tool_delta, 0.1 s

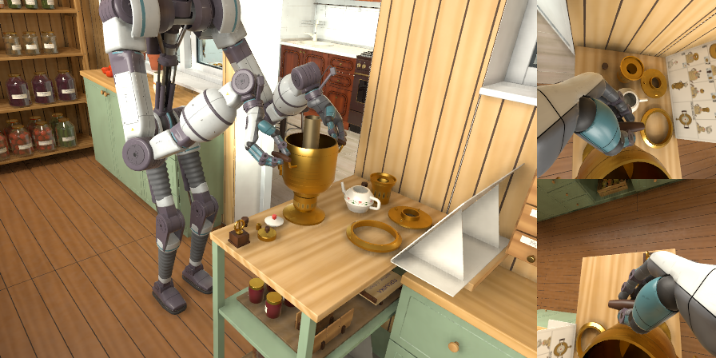R 62 456 1121, 80 54 -24, -58 64 -50, 11, tips 22 43 152, 34 77 154, 9 73 154. L 256 455 1288, 12 54 -83, -57 -65 -50, 13, tips 21 -42 153, 33 -76 155, 10 -74 155. Base. Camera 708, 2 43 90, 100 -5 0

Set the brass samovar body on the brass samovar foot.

R500499497500500500489t506531487i497482493m498483491 L500502497500500500487t506468487i497518494m498518491 B500500500
